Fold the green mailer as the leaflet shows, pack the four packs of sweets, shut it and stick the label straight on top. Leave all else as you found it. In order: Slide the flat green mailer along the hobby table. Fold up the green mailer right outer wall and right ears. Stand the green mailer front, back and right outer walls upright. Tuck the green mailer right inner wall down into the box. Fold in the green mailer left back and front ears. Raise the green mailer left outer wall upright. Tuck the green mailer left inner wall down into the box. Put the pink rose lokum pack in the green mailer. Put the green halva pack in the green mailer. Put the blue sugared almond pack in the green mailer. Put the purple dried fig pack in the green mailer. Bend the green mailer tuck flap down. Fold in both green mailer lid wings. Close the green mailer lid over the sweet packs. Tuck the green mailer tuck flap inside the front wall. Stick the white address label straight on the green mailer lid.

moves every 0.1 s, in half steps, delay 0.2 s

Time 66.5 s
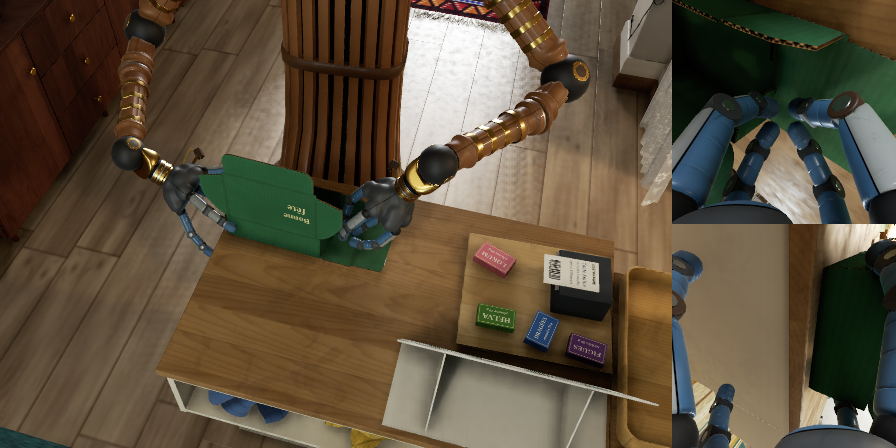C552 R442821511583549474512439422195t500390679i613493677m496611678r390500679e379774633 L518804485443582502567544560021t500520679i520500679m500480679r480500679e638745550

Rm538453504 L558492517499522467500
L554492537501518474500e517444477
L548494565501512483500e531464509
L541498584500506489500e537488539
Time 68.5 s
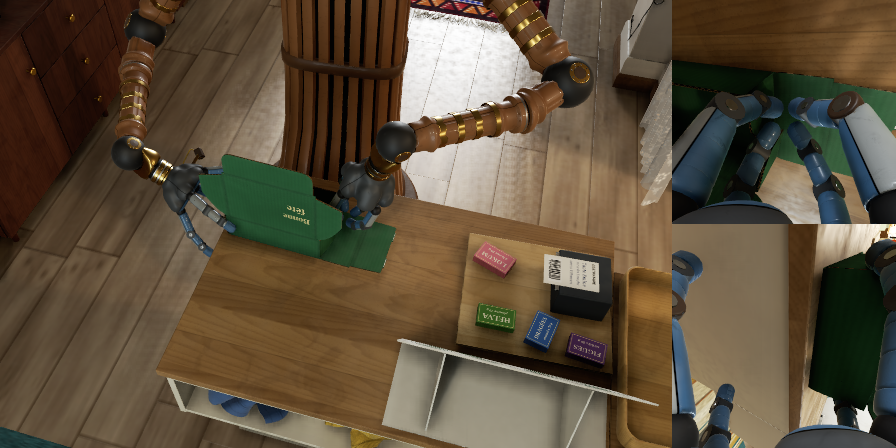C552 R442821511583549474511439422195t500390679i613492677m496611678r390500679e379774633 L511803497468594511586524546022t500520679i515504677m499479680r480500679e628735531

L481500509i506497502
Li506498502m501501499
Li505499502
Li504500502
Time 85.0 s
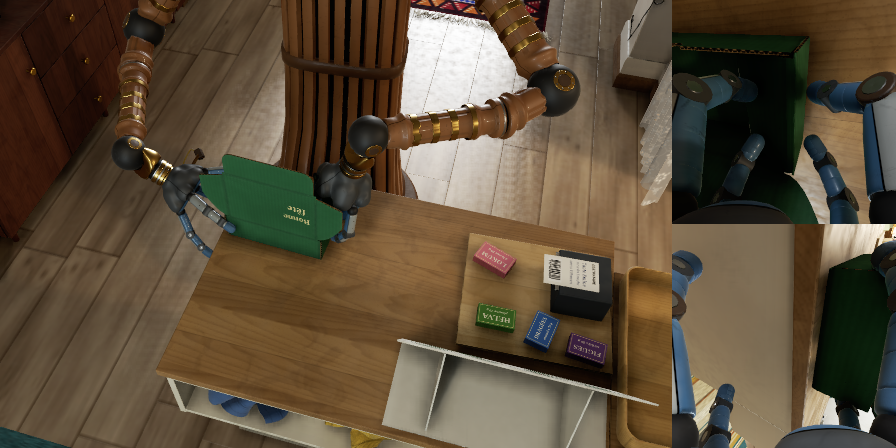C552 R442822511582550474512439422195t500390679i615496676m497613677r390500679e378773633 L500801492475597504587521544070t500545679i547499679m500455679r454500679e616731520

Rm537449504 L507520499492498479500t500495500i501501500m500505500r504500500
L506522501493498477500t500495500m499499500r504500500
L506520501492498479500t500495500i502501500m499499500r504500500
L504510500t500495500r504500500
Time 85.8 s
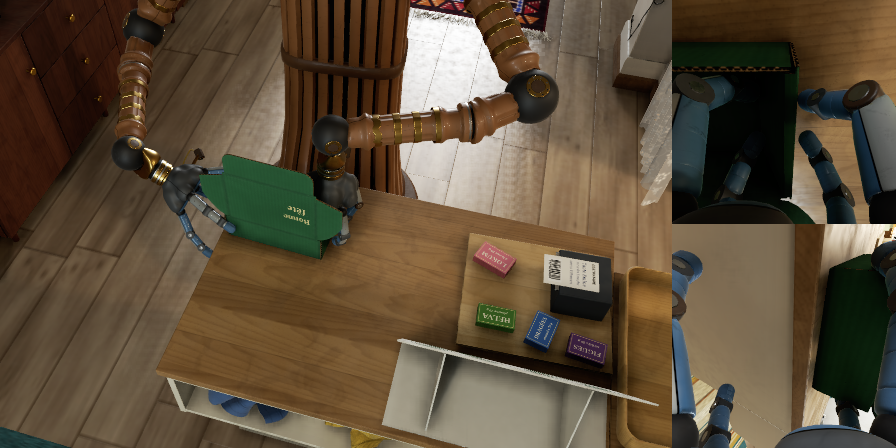C552 R442822511582550474512439422195t500390679i615496676m497613677r390500679e378773633 L502808491498600495590504544055t500532679i547500679m502457679r463500679e605727513

Lt500495500r505500500
Lt500495500r505500500
Lt500495500r505500500
Rm537450504 L504502502t500498500r505500500
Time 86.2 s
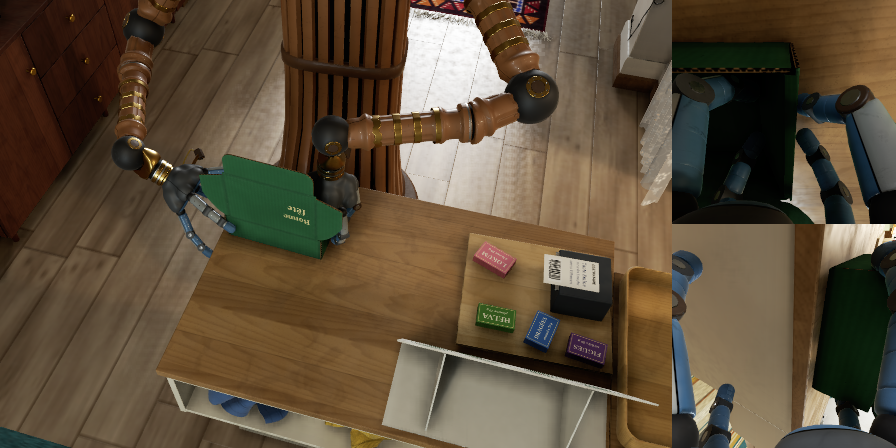C552 R442822511582550474512439422195t500390679i615496676m497613677r390500679e378773633 L502809491498600495590504544049t500525679i547500679m501457679r468500679e605727513

Lt500501500r505500500
L502502501r505500500
Rm537450505 Lr505500500
Lr505500500
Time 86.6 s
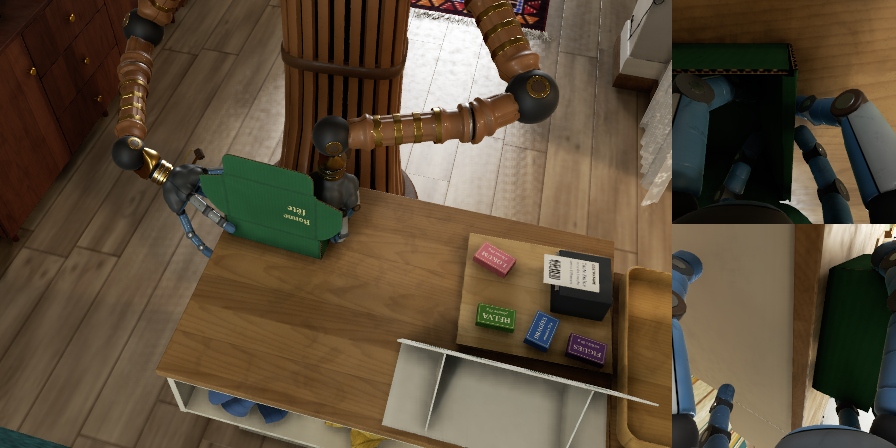C552 R442822511582550474512439422195t500390679i615496676m497613677r390500679e378773633 L502809491498600495590504544047t500524679i547500679m501457679r474500679e606728513

Lr505500500
L502496501t500497499i497500499m499503499r503500498
L502492501t500488494i483500494m499518493r516500490
L499490502t500480488i470500487m499530486r528500481
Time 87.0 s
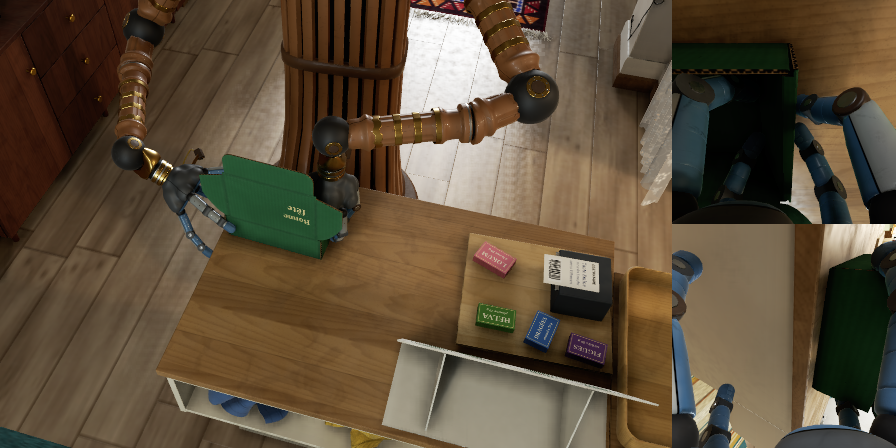C552 R442822511582550474512439422195t500390679i615496676m497613677r390500679e378773633 L502809491498600495590504544048t500525679i547500679m501457679r478500680e606728513

L499488502t500478486i468500485m499534483r532499478
L499488502i475503488m496528486r528497481e495486491
L498490504i487506495m493516492r523495484e493490492
Lt500486492i494504499m495509496r522498485
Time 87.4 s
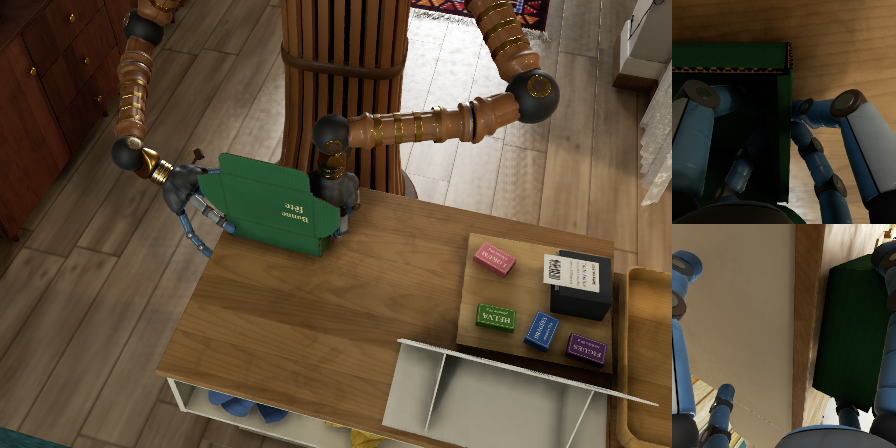C552 R441822511583550474512439422195t500390679i615496676m497613677r390500679e378773633 L503807491499600495590504544015t500514673i523497669m504479670r490503672e606726513

Lm495510496
hold
Lt500485490m495510495r523498484
L496500505i495505498m494510495r524497483
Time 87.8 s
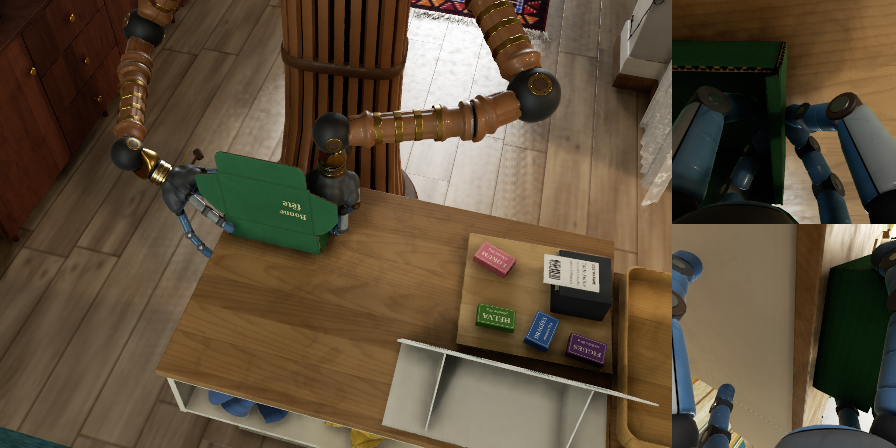C552 R441823511583550474512439422195t500390679i615496676m497613677r390500679e378773633 L503806491499600495590503544012t500513674i520498670m503481670r490502673e606725512

L496504505t500484489m494509495r524497482
L496508505t500486491r526497480
L498512505t500485490
L498512505i496505498m494508495r526497479
L498512504t500486491m494508496r527497478
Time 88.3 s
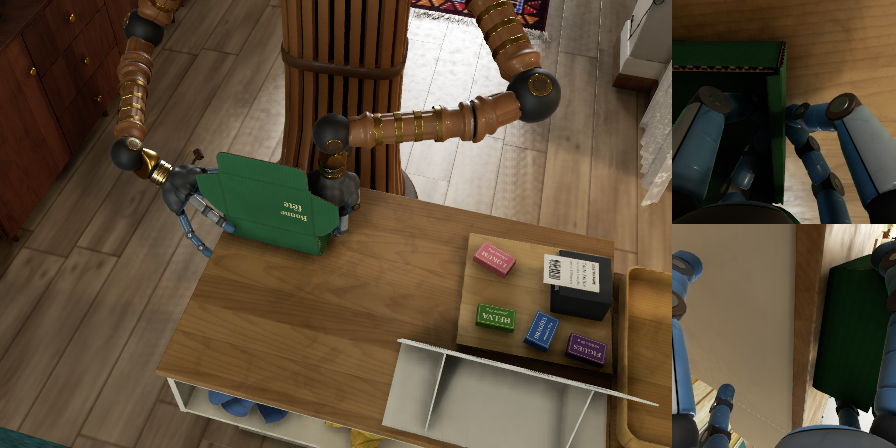C552 R442822511583550474512439422195t500390679i615496676m497613677r390500679e378773633 L503808491499600495590503544012t500513674i520498670m503481671r490502673e606726513

L498510504i496505499r528497477
Li497505499
Lm493507497r529497476
Lr529497475
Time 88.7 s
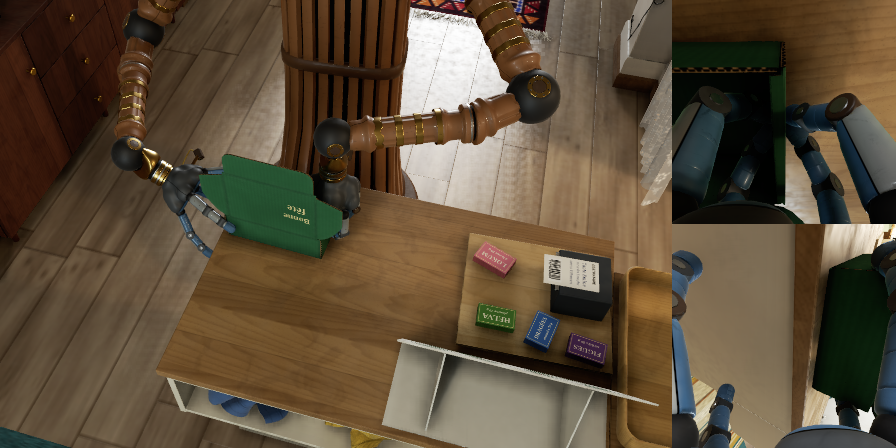C552 R442822511583550474512439422195t500390679i615496676m497613677r390500679e378773633 L504810491499600495590503544011t500512674i520498670m503481671r490502673e606727513

hold
L502498501500500500500i498506500r530497474
hold
Rm537449504 L499500502m492507497r531497473
hold
L502498501i498506500m492506497r531497472
Lr531497471
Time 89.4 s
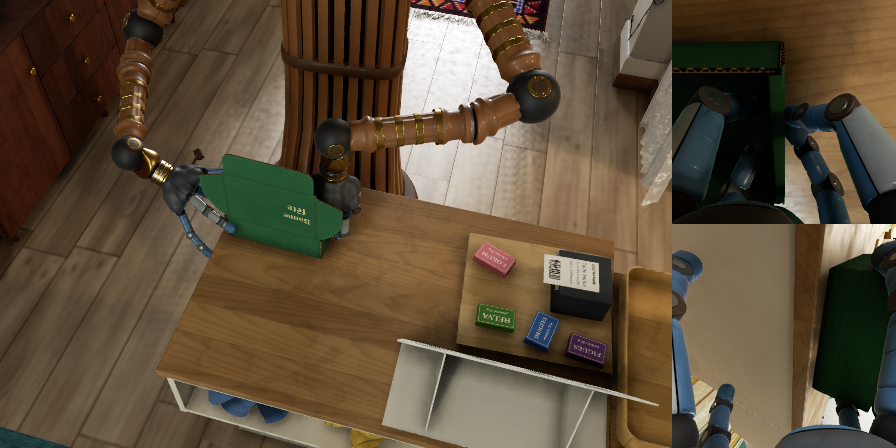C552 R442822511582550474513439422195t500390679i615496676m497613677r390500679e378773633 L504810491499600495590503544011t500512674i521498671m503481671r491501672e606727513

Lt500487491i499506500
Lt500488491m491506498
Lt500490492i499504500m493505498r526497476
Lt500497497i499502500m497502499r511498491
Lt500502500i499500500m499500500r498498500
Lt500503500i501500500m500499500r497498501
Lt500503500i502501500m500498500r497498500
Lt500503500i503501500m499498500r497498500
